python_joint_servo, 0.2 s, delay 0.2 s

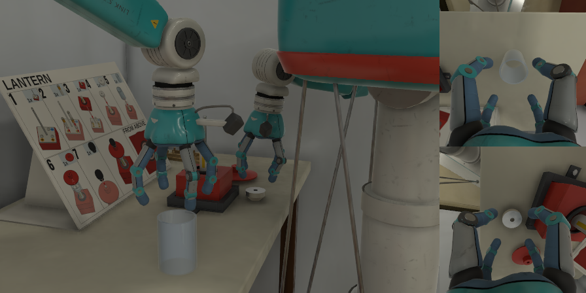R joints 27 21 -58 107 30 -94 81, 325 -79 64, 11 7 -99, 97 -20 9, 67, tips 0 -40 123, 40 0 123, 0 40 123, -40 0 123. L joints 71 59 -110 135 -128 61 -103, 253 239 119, 0 -1 -100, -92 40 0, 84, tips 0 49 124, 49 0 124, 0 -48 123, -48 0 123. Torso joints 589. Base. Camera -231 739 357, 61 -76 -24, -78 -63 0
right.servo_j([0.471, 0.363, -1.010, 1.867, 0.519, -1.648, 1.406])
right.gripper.move(0.067)
right.move_thumb(0.000, -0.040, 0.123)
right.move_index(0.040, 0.000, 0.123)
right.move_middle(0.000, 0.040, 0.123)
right.move_ring(-0.040, 0.000, 0.123)
left.servo_j([1.234, 1.026, -1.924, 2.350, -2.227, 1.062, -1.795])
left.gripper.move(0.084)
left.move_thumb(0.000, 0.049, 0.124)
left.move_index(0.049, 0.000, 0.124)
left.move_middle(0.000, -0.048, 0.123)
left.move_ring(-0.048, 0.000, 0.123)
torso.move(0.589)
base.move(0.000, 0.000, 0.000)

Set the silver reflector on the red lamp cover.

right.servo_j([0.467, 0.360, -1.017, 1.851, 0.515, -1.636, 1.398])
right.move_index(0.041, 0.000, 0.123)
right.move_ring(-0.041, 0.000, 0.123)
left.servo_j([1.236, 1.026, -1.923, 2.352, -2.226, 1.064, -1.794])
left.move_middle(0.000, -0.048, 0.124)
left.move_ring(-0.049, 0.000, 0.123)
